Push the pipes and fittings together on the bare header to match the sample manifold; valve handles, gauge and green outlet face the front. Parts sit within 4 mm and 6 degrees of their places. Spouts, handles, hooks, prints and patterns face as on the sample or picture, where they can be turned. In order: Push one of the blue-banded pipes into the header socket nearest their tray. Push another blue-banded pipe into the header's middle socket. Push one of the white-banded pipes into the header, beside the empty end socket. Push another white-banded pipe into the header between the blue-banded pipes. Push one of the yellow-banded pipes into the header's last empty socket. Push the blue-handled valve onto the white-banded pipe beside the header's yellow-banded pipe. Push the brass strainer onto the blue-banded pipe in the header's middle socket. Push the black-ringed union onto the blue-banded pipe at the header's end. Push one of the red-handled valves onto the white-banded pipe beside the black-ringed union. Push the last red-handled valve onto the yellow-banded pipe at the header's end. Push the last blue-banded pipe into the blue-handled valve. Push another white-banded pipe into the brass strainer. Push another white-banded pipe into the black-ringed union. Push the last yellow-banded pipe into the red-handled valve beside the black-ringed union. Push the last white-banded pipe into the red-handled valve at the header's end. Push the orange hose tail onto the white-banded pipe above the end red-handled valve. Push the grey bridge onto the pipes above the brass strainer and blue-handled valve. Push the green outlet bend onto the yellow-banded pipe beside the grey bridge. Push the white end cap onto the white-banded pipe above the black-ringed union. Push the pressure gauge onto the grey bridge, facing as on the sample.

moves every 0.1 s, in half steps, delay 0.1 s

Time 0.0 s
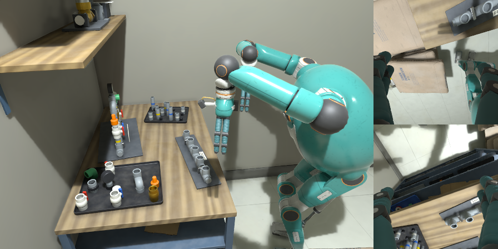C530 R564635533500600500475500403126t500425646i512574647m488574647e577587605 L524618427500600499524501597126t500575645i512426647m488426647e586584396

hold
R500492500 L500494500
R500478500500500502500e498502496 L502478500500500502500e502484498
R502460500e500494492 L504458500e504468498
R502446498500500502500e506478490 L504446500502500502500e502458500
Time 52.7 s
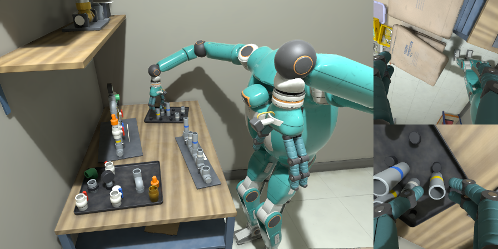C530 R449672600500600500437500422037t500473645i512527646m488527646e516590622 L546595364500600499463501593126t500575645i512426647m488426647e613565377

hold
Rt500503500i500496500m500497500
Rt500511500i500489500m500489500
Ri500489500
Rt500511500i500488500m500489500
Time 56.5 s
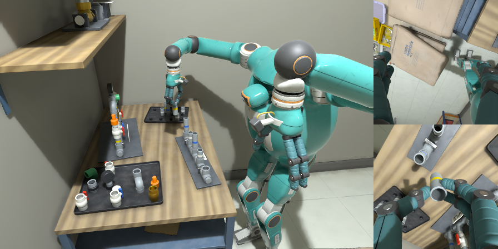C530 R482632526500600500437500422013t500486644i512515646m488517646e499580595 L546595364500600499463501593126t500575645i512426647m488426647e613565377

R544500400e472502410
R544500400e476500407
R547500398e481502402
R546504400e487504401
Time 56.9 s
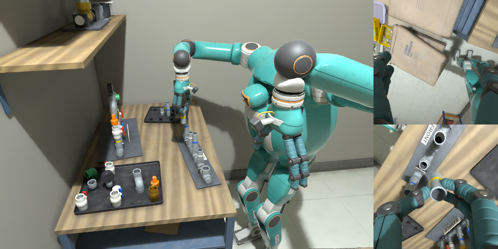C530 R491632504500600501437500423013t500486644i512515646m488517646e493581575 L546595364500600499463501593126t500575645i512426647m488426647e613565377

R547512398
R547526398
R545548398498500500500
R544568400
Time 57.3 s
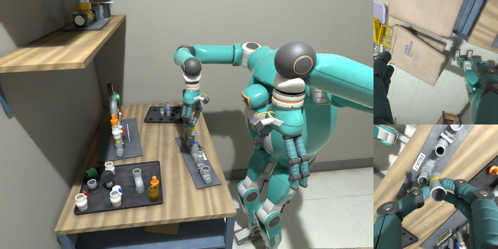C530 R502636481500600500437500423013t500486644i512515646m488517646e494584551 L546595364500600499463501593126t500575645i512426647m488426647e613565377

R543574408
R537570419
R527552442t500526486i500477489m500475488
R516532464
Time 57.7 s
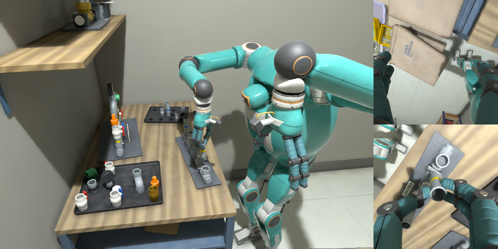C530 R511653461500600501437501423013t500486644i512515646m488517646e499593534 L546595364500600499463501593126t500575645i512426647m488426647e613565377

R506516485
hold
R500500500
hold
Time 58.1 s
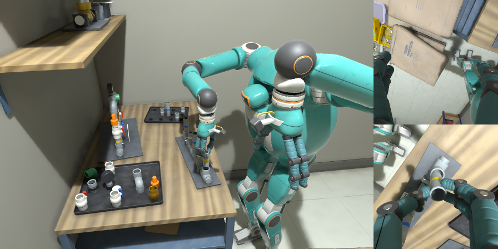C530 R512655459500600500437500423013t500486644i512515646m488517646e500594532 L546595364500600499463501593126t500575645i512426647m488426647e613565377

R500500500
R500508500495500503500
R500516498493500505500e496502510
R500518500493500503500
R500514500498500502500
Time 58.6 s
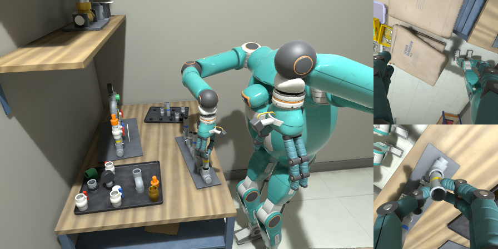C530 R512657458498600497437496423013t500486644i512515646m488517646e499595534 L546595364500600499463501593126t500575645i512426647m488426647e613565377

R502514500
R502514500
R500518502
R499524504
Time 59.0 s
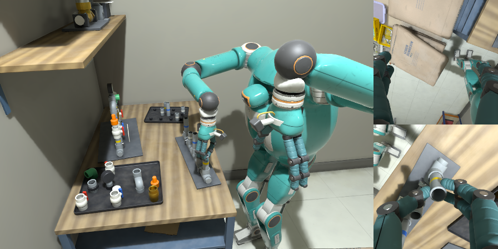C530 R512659458497600496437495423013t500486644i512515645m488517645e500596534 L546595364500600499463501593126t500575645i512426647m488426647e613565377

R501528504
R501530504
Rt500527485i500478490m500477490
R499524504
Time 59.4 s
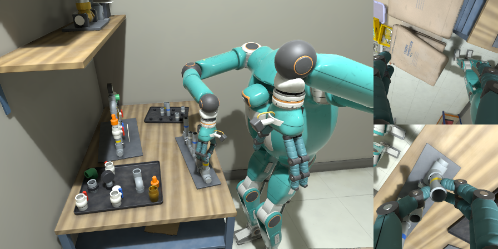C530 R512661458497600495437494423013t500486643i512515645m488517645e500597534 L546596364500600499463501593126t500575645i512426647m488426647e613565377

hold
hold
R500514502t500520490i500483493m500482493 L500498510t500496500i500504500m500504500
R500506502t500507497i500494498m500493498 L502498525t500488500i500512500m500512500
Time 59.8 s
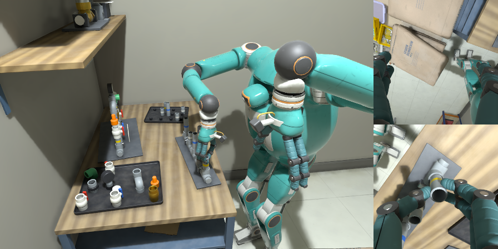C530 R512662458497600495437495423013t500486643i512515645m488517645e500597534 L546596365500600499463501593126t500575645i512426647m488426647e614565377

R500502500t500499500i500501500m500501500 L503502547t500488500i500512500m500512500
R498500500t500498500i500502500m500502500 L505508568t500490500i500511500m500511500
Rt500497500i500503500m500503500 L507524586t500493500i500511500m500511500
R500498500t500497500i500503500m500504500 L509540595502500498500t500495500i500511500m500511500
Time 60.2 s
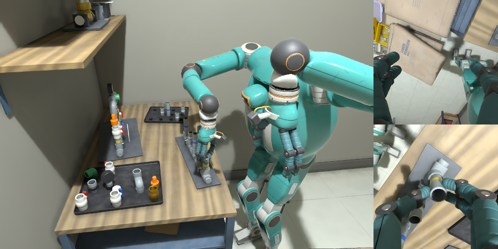C530 R512661458497600496437495423018t500483643i512518646m488520645e500597533 L547597377500600498463501593104t500561646i512441647m488441647e617565377

R500486500t500491501i500509500m500508500 L508552588t500495500i500511500m500511500
R500470502t500491502i500510501m500508501 L506556578t500494500i500511500m500511500
R496444512i500506501m500504501 L503544555t500492500i500511500m500511500
R490424527t500496501 L503528533t500492500i500511500m500511500
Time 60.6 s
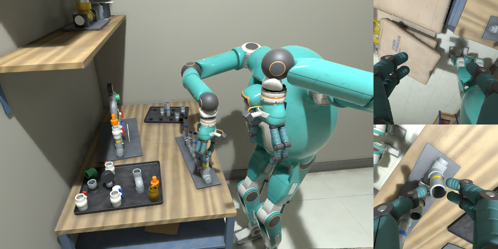C530 R512657459497600496437495423035t500475645i512526646m488527646e499594535 L548608395500600499463501593083t500554646i512454647m488454647e618566376

R481420554 L502512514t500491500i500511500m500511500
R473432581502500498500e476456577 L499504504502500500500t500491500i500505500m500505500
R466456600 Lt500491500i500504500m500504500
R465480608502500498500 Lt500491500
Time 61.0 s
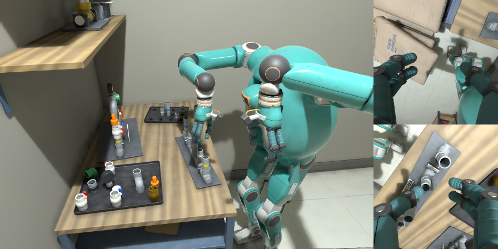C530 R507640472497600496437495423038t500473645i512527647m488527646e494585551 L548610398500600500463500593062t500544646i512464647m488464647e618566376

R464496612 Lt500498499i500504499m500504499
R462498611502500498500 Lt500488498i500512498m500512498
R462500611505500497500 Lt500496499i500503499m500503499
R462502611 Lt500485498i500508499m500508499
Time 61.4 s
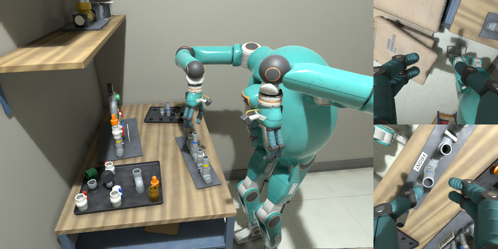C530 R499639497499600497437497423038t500472645i512527647m488527646e493585576 L548610398500600500463500593045t500534645i512472646m488472646e618567376

R462502611e525486609 Lt500502501i500494501m500494501
R464502610502500498500
R465500604
R469500592502500498500 Lt500503500
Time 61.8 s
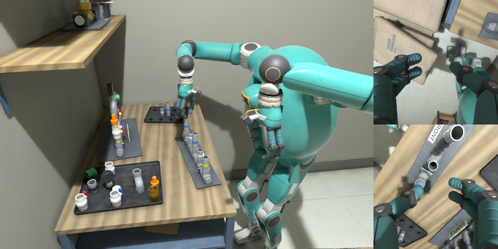C530 R491639522500600499437499423038t500472645i512527647m488527646e500582599 L548610398500600500463500593047t500533646i512468646m488468646e618566376

R477500567
R486502540
R493502517502500500500
hold
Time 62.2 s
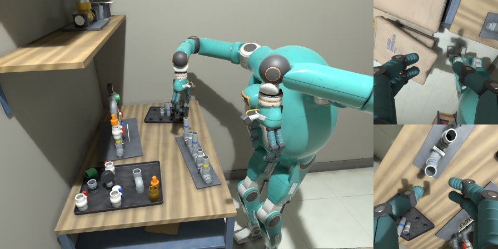C530 R487639535500600499437500423038t500472645i512527647m488527646e505581607 L548610398500600500463500593051t500535645i512467647m488467647e618567376

R500500500
hold
B500500499
B500500494
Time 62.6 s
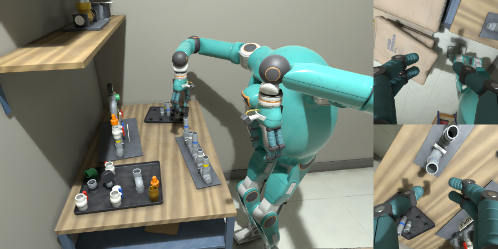C530 R487639535500600500437500423038t500472645i512527647m488527646e505580607 L548610398500600500463500593051t500535645i512467647m488467647e618567376

B500501485
B500502474
B500503464
B501504454
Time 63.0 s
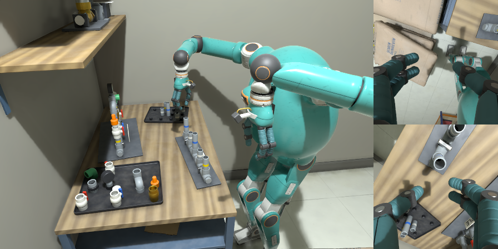C530 R490639545500600500430500429038t500472645i512527647m488527646e512580613 L538610402500600500472500596051t500535645i512467647m488467647e608567375

B501505445
B501505438
B501505432
B501505427
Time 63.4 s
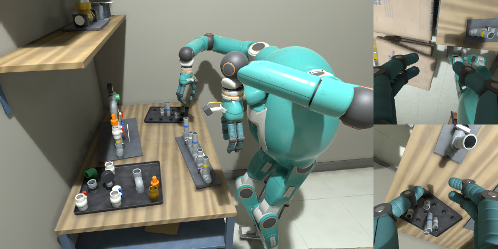C530 R497639561500600500419500442038t500472645i512527647m488527646e533580626 L521610413500600500488500599051t500535645i512467647m488467647e582567374

B501506425
B501506423
B501506422
B501506424
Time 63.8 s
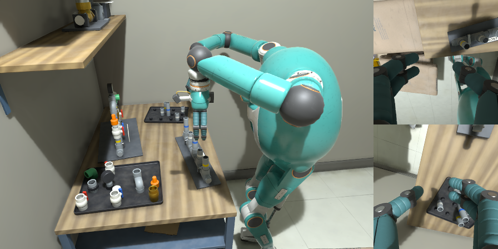C530 R514639584500600500406500465038t500472645i512527647m488527646e562580637 L498610435500600500515500599051t500535645i512467647m488467647e551567380

B501506428
B501505432
B501505438
B501504444
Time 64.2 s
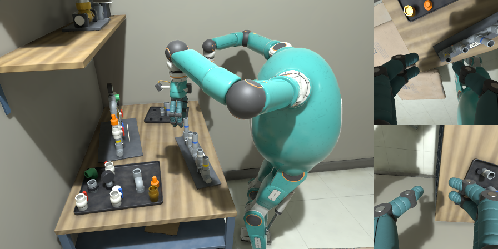C530 R530639598500600500401500485038t500472645i512527647m488527646e589580640 L484610455500600500535500594051t500535645i512467647m488467647e524567391

B501504452
B500503462
B500502472
L502500499 B500501483
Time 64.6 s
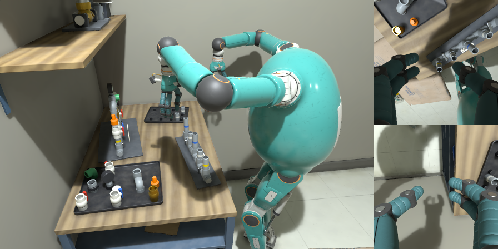C530 R540639604500600500400500495038t500472645i512527647m488527646e605580639 L479610466500600500544500590051t500535645i512467647m488467647e510567400

B500501493
hold
hold
hold
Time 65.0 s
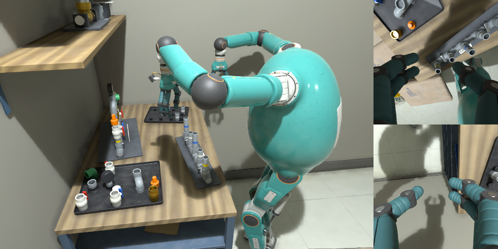C530 R541639604500600500400500496038t500472645i512527647m488527646e607580639 L479610467500600500545500589051t500535645i512467647m488467647e509567401

hold
E502500
E517500
E545498
E579497
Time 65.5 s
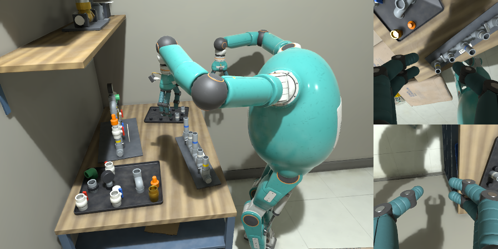C530 R541639604500600500400500496038t500472645i512527647m488527646e607580639 L479610467500600500545500589051t500535645i512467647m488467647e509567401

E609495
E629495
E636494
E629495
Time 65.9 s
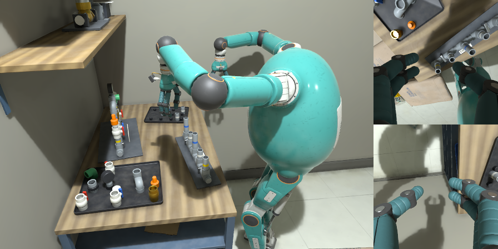C530 R541639604500600500400500496038t500472645i512527647m488527646e607580639 L479610467500600500545500589051t500535645i512467647m488467647e509567401

E606495
E573497
hold
hold
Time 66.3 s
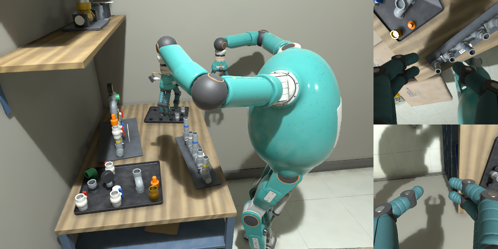C530 R541639604500600500400500496038t500472645i512527647m488527646e607581639 L479610467500600500545500589051t500535645i512467647m488467647e509567401

hold
hold
hold
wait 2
L488506492500494500500t500497500i500502500m500502500
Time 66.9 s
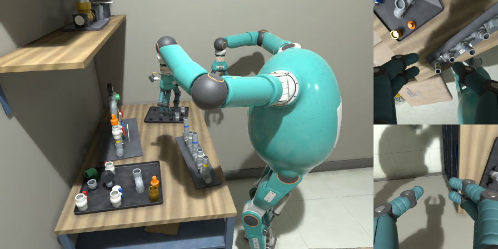C530 R541639604500600500400500496038t500472645i512527647m488527646e607581639 L479610467500600500545500589051t500535645i512467647m488467647e509567401

L473516479500488500500t500492499i500506499m500506499
L451538462500478500500t500497500i500503500m500503500
L428560447500470500500t500501500i500499500m500499500
L414578439500462500500
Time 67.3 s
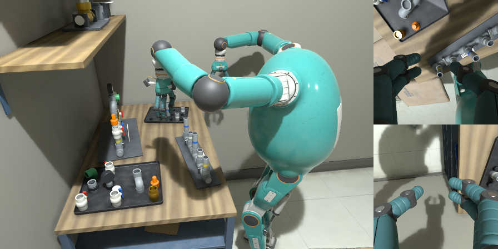C530 R541639604500600500400500496038t500472645i512527647m488527646e607580639 L471616461500600500534500594043t500530645i512470646m488470646e510569399

L408590432499458502500
L406594432499458502500
L404594431499458502500
L406594432499460502500
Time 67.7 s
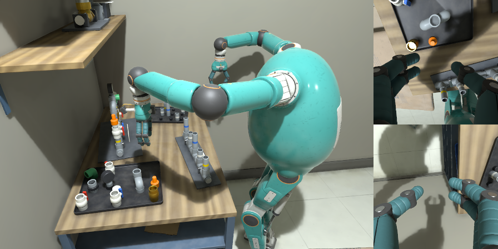C530 R541639604500600500400500496038t500472645i512527647m488527646e607581639 L448638444501600500499500600047t500532645i512468646m488468646e507576400

L406592432499460502500
L411586436499462502500
L419580442499464502500
L443558460499474502500
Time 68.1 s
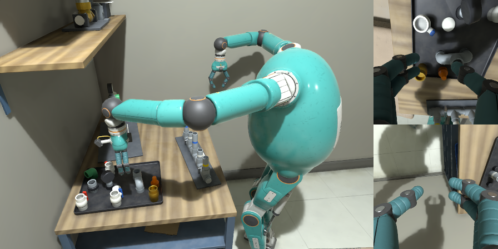C530 R541639604500600500400500496038t500472645i512527647m488527646e607580639 L429657430501600501471500596047t500532645i512468646m488468646e499588409

L465534479499484502500
L482514490
hold
L499500502498500501500
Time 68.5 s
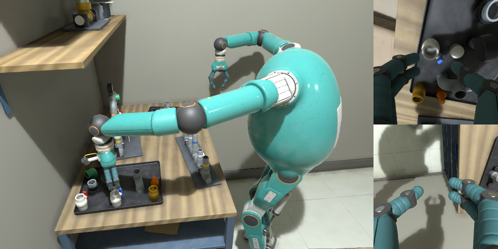C530 R541639604500600500400500496038t500472645i512527647m488527646e607580639 L424662426501600501464500593047t500532645i512468646m488468646e497592414

hold
hold
L501504496
L502510492
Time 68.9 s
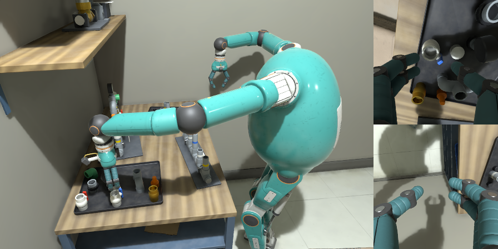C530 R541639604500600500400500496038t500472645i512527647m488527646e607580639 L424662427500600500464500593047t500532645i512468646m488468646e497592414

L503520490502500501500
L500528492
L502534494
L501536496
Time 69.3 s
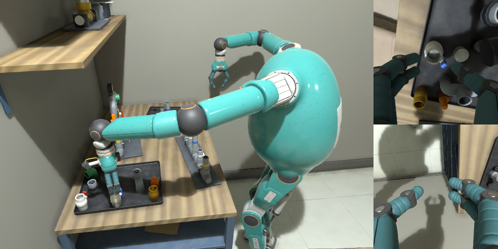C530 R541639604500600500400500496038t500472645i512527647m488527646e607581639 L425667425500600500464500593047t500532645i512468646m488468646e497595413

L501534496500498500500
L500532500
L500522500
L500514500
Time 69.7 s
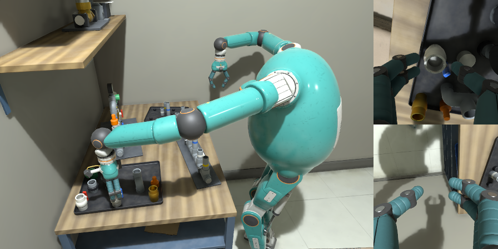C530 R541639604500600500400500496038t500472645i512527647m488527646e607581639 L425674424500600500463500593047t500532645i512468646m488468646e497598415

hold
L500502500
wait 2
Lt500492500i500508500m500508500
Lt500488500i500512500m500512500
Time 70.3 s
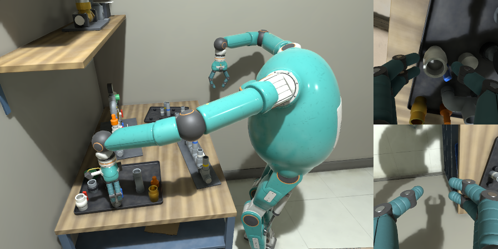C530 R541639604500600500400500496038t500472645i512527647m488527646e607580639 L425675424500600500463500593045t500531645i512469646m488469646e497599415

Lt500488500i500512500m500512500
Lt500496500i500504500m500504500
Lt500492497i500506498m500506498
Lt500480491i500516494m500514495
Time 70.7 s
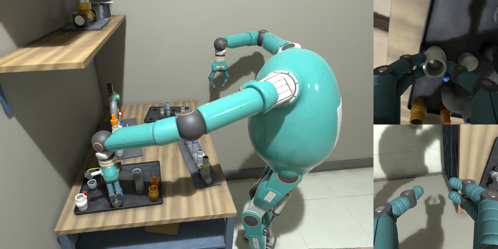C530 R541639604500600500400500496038t500472645i512527647m488527646e607580639 L425675424500600500463500593026t500522645i512478647m488479646e497599415

Lt500470485i500524490m500522491
Lt500476489i500520492m500518493
Lt500482492i500517494m500515495
hold
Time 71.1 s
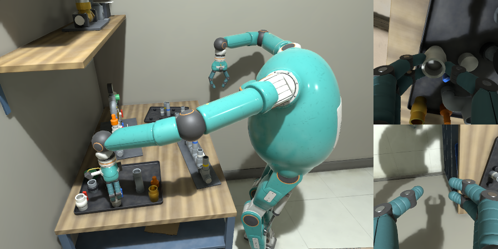C530 R541639604500600500400500496038t500472645i512527647m488527646e607581639 L425675424500600500463500593023t500519644i512478646m488480646e497599415

hold
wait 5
L500494500
L500482500
L502460501
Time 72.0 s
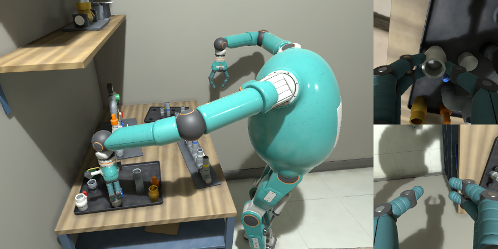C530 R541639604500600500400500496038t500472645i512527647m488527646e607581639 L425674424500600500463500593023t500519644i512478646m488480646e497598415

L507436504500502500500
L521416513500506500500e517442465
L543406525500514500500
L564410536500520500500t500480492i500519493m500516494
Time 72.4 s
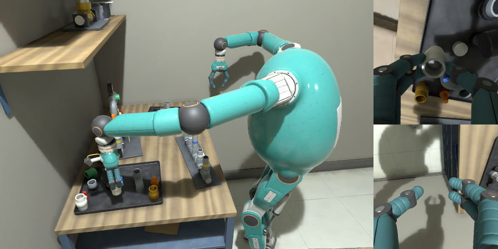C530 R541639604500600500400500496038t500472645i512527647m488527646e607581639 L430657427499600500468500595023t500519644i512478646m488480646e501586407

L582424548501524498500t500477490i500521492m500519493
L592446557501528498500t500475487i500523490m500521491
L597472559501530498500t500473487i500525490m500522491
L597488559501530498500
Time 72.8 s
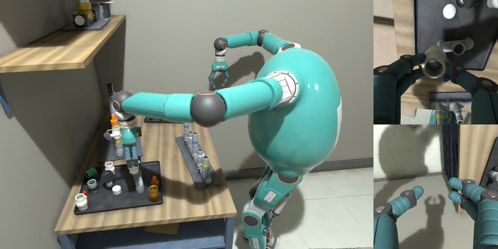C530 R541639604500600500400500496038t500472645i512527647m488527646e607581639 L449644439499600500488500599023t500519644i512478646m488480646e510576397

L595496558501528498500
L595500560502528499500
L597502560502530499500
L595500558501530498500
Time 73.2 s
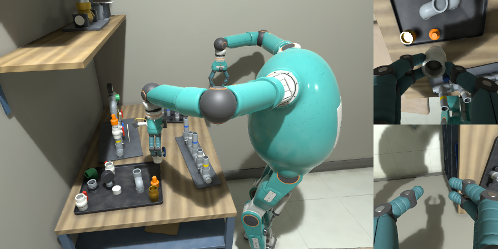C530 R541639604500600500400500496038t500472645i512527647m488527646e607581639 L473644454499600500513500599023t500519644i512478646m488480646e515572394

L595500560501528498500
L595500560501528498500
L595500558501530498500t500476489i500523491m500520492
L592500557501528498500t500481492i500519493m500516494e475510520
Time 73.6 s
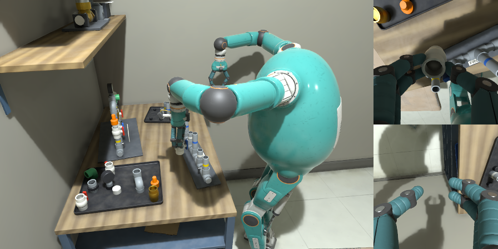C530 R541639604500600500400500496038t500472645i512527647m488527646e607581639 L491644465499600500532500595023t500519644i512478646m488480646e513573395

L584500553501526498500t500482492i500518493e471508527
L567500541501520498500t500483493m500515494e472514523
L544498526500512500500t500481492i500519493m500516494e480512519
L525506514499508498500i500518493
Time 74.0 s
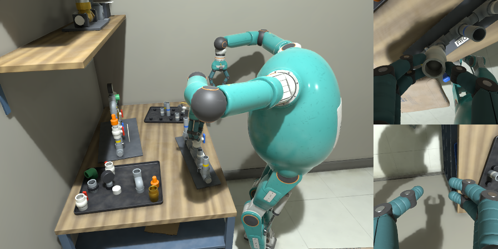C530 R541640604501600500400501496038t500472645i512527647m488527646e607581639 L506645474500600500546500589023t500520644i512478646m488480646e507576400

Lt500482493m500515495
L502500501
hold
hold
L499512502498500499500
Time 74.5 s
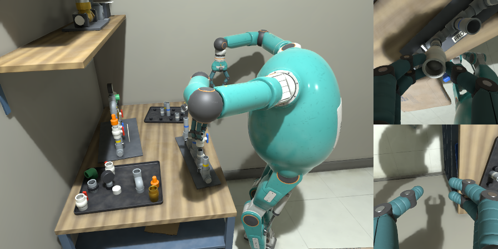C530 R541639604500600500400500496038t500472645i512527647m488527646e607580639 L507644475500600500547500588023t500520644i512479646m488480646e507576401

L501522504496502499500
L501526504494502498500
L499524504494502498500
L499520502
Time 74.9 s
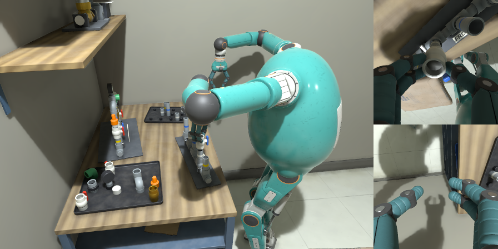C530 R541639604500600500400500496038t500472645i512527647m488527646e607580639 L507649475501600497548502587023t500520644i512479646m488480646e503580404

L500516500
L502514501
L500516500
L500518500
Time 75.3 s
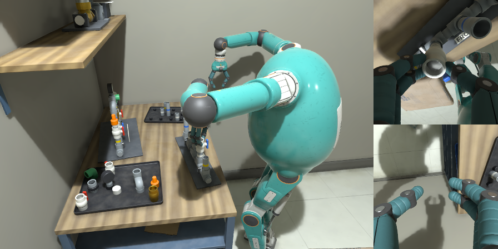C530 R541639604500600500400500496038t500472645i512527647m488527646e607580639 L507653476501600496549503587023t500520644i512479646m488480646e503582405

L502520499
L502522499t500479491i500520493m500517494
L502522501t500476488i500522491m500519492
L502528501t500472485i500523491m500521491
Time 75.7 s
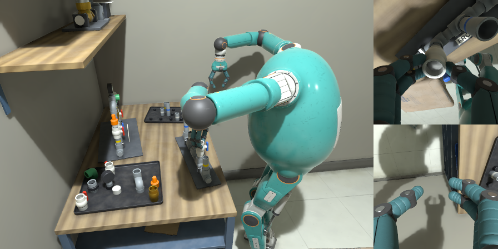C530 R541639604500600500400500496038t500472645i512527647m488527646e607580639 L507655475500600496549503587023t500520644i512478646m488480646e502583405

L502532501
L502528501t500474487
hold
hold
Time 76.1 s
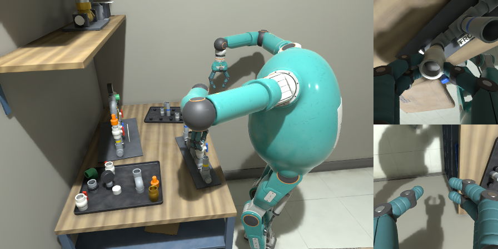C530 R541639604500600500400500496038t500472645i512527647m488527646e607581639 L507657475500600495549504587022t500516642i512476646m488478646e502584405

hold
L503518503498500499500
L505516506494500500500
L504514507494500500500
